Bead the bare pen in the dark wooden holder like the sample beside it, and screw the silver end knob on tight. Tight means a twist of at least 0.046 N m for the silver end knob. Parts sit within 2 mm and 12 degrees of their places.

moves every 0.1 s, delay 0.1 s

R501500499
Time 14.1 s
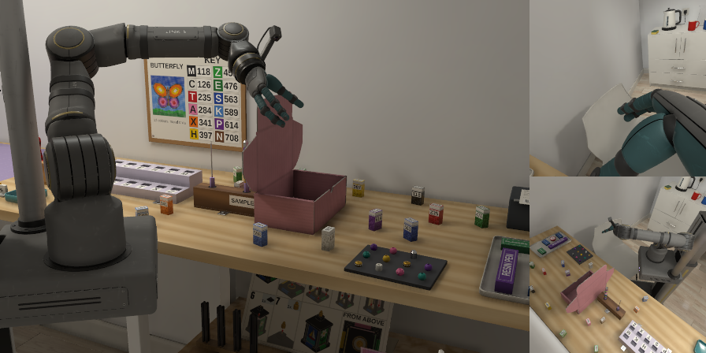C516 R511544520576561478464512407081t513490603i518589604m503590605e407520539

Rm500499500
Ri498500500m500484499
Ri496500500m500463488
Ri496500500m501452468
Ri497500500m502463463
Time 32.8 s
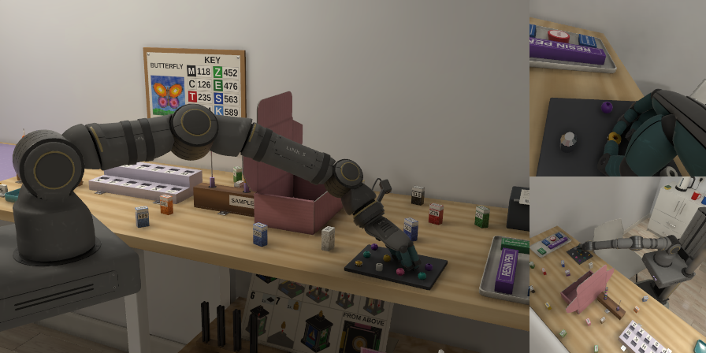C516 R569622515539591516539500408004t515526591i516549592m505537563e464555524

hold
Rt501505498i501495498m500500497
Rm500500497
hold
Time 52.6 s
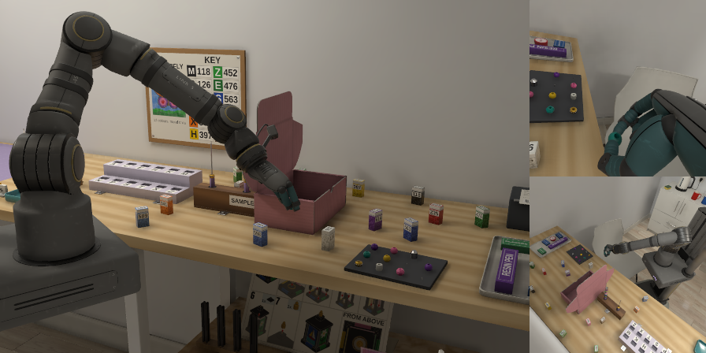C516 R507594529542589518540500408004t515526590i516548591m506538553e406512538

R438487544499498501500e448491481
R441489548499498502500
R445491552499497502500
R449493557499496502500
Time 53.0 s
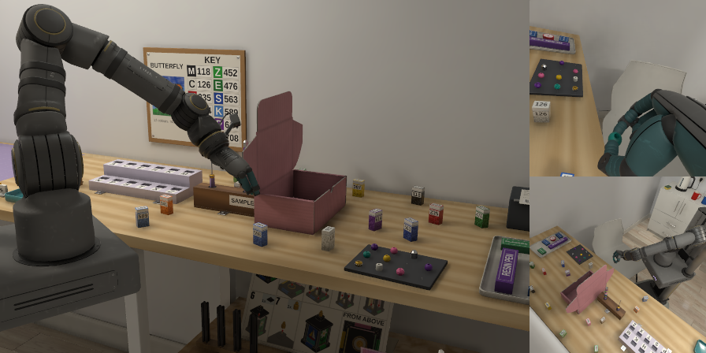C516 R488590542540590519542500409004t515526590i516548591m506538553e391510533

R454494562498495503500
R459494565498492503500
R463494568498489503500
R469491568499484503500
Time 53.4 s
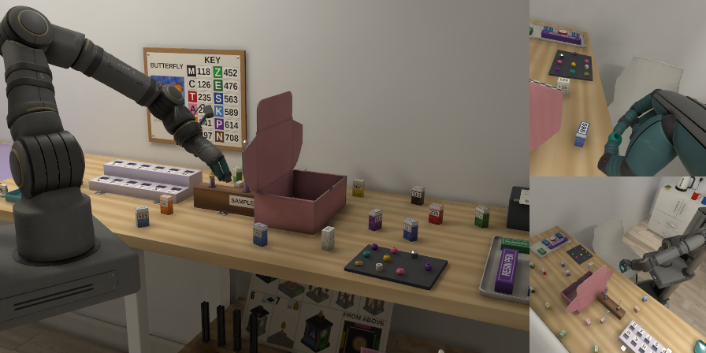C516 R476589557538591519546500411004t515526590i516548591m506538553e386511532

R475488568500480502500
R482486564501476501500
R488484558501474501500
R493483552501473500500
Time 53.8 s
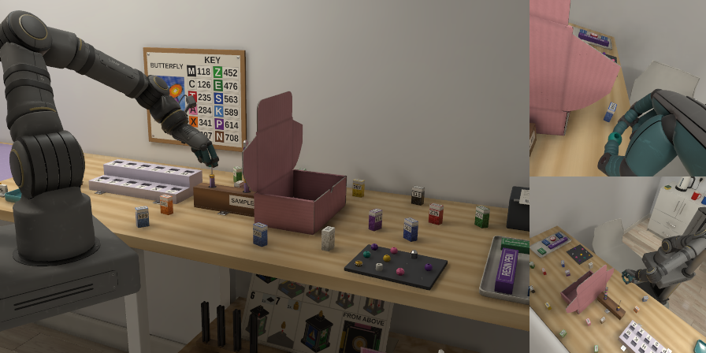C516 R467586578532592524561500421004t515526590i516548591m506538553e385513534

R498482547501473500500
R500482544502473499500
R502482543502473499500
R502482542502473499500
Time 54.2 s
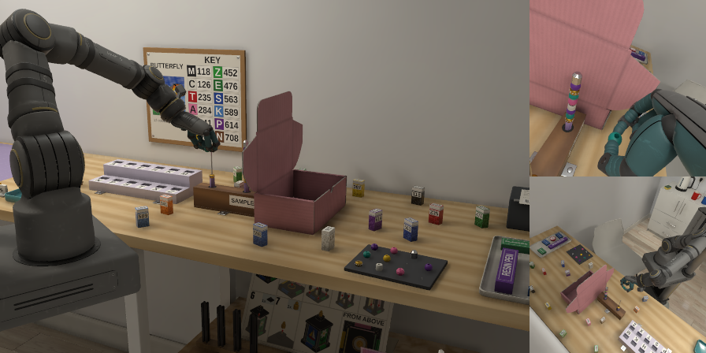C516 R465581594524592533580500440004t515526590i516548591m506538553e387512534

R503483541502474499500
R503486537502476499500
R502490532502479499500
R502500522501485500500
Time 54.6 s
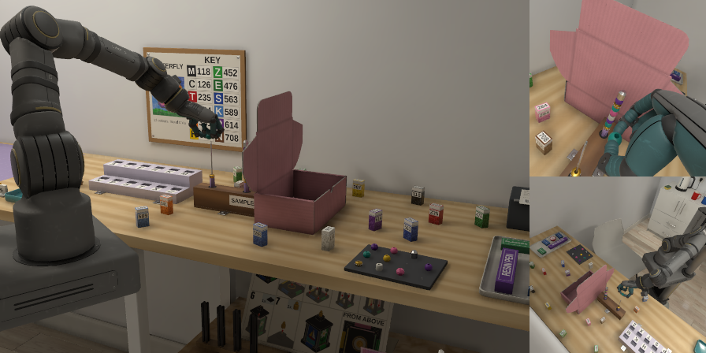C516 R465575608514591540594500467004t515526590i516548591m506538553e392510534

R502509513
R502511505
R501508502
hold
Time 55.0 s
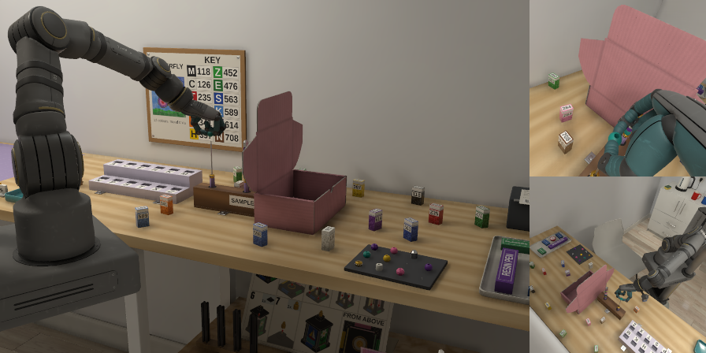C516 R466577612510591541597500476004t515526590i516548591m506538553e393511535

hold
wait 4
R501499498
hold
hold
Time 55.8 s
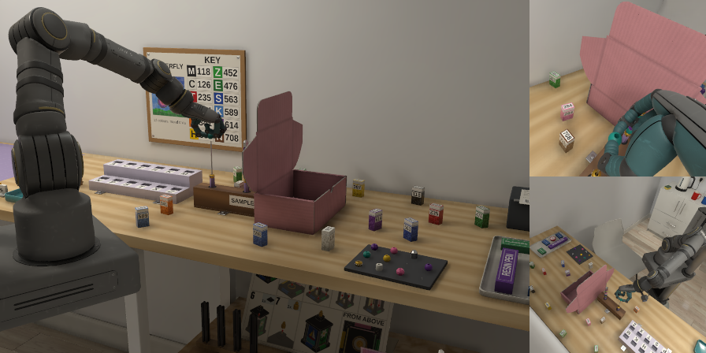C516 R466578612510590542597500477004t515526590i516548591m506538553e393511535

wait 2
R502501499
R502503499
R503505499
R502506499
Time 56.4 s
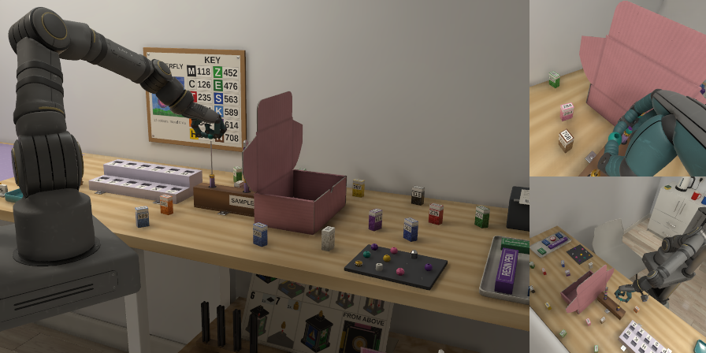C516 R466578612510590542597500477004t515526590i516548591m506538553e393511535

R502507499
R501507499
R501506500
hold
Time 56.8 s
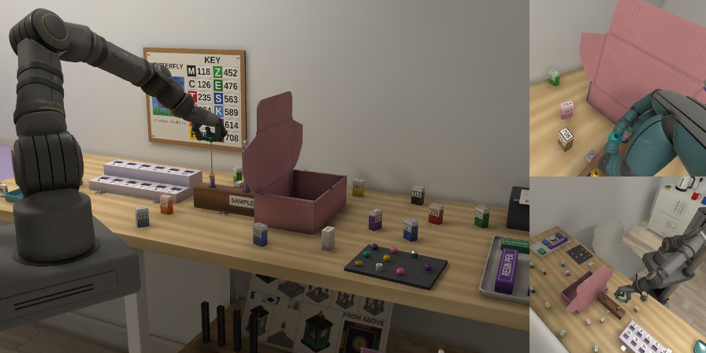C516 R466580612510590541597500476004t515526590i516548591m506538553e393512536

hold
hold
hold
R501507499500499500500
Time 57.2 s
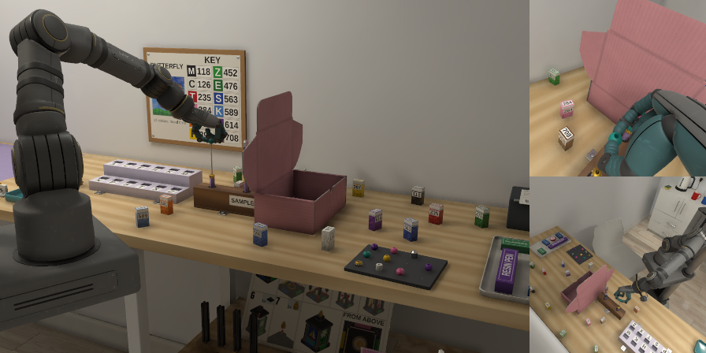C516 R466581612510590542597500476004t515526590i516548591m506538553e393512536

R501515499
R500524499
R501528500500499500500
R501531499
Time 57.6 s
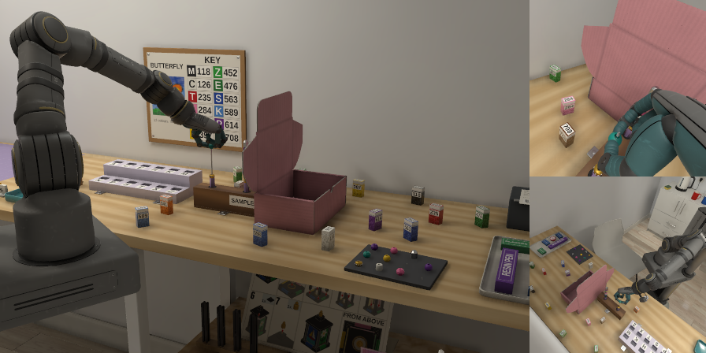C516 R466586612509590542597500477004t515526590i516548591m506538553e392514538

R501532499
R501532499
R501531499500500500500
R501526499
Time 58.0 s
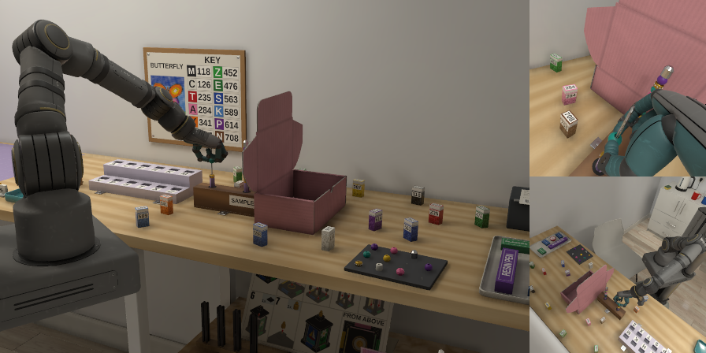C516 R466595612509590542598500478004t515526590i516548591m506538553e392517541

R501520499t500504498i500497499
Rt500501500i500499500
Rt500499500i500501500
Rt500499500
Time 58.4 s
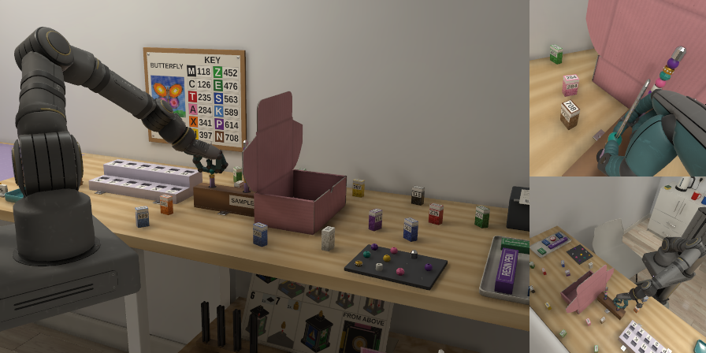C516 R466601612509591541598500478005t515526590i515549592m506538553e391520544

Rt500498500i500502500
Rt500497500i500502499
Rt500495500i500504500
Rt500497500i500505500m500500501
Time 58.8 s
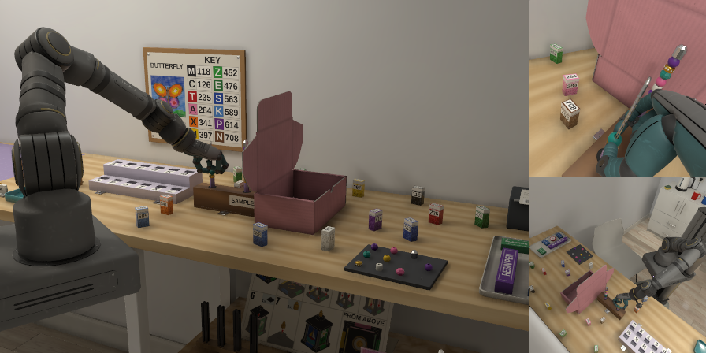C516 R466601612509591541598500478008t515523590i515550591m506538553e391520545

Rt499500500i499505500m500499505
Ri499503500m500500505
Rm500500505
Rt500501500m500500505
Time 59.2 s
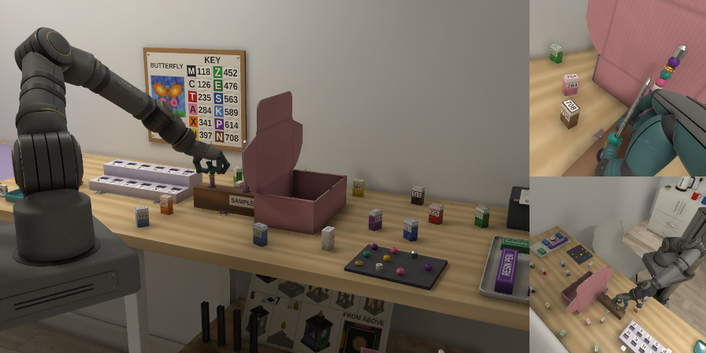C516 R466601612509591541598500478012t514522590i514556592m506537558e391521545

hold
Rm500500503
hold
hold
R499492491t500498500i500503500
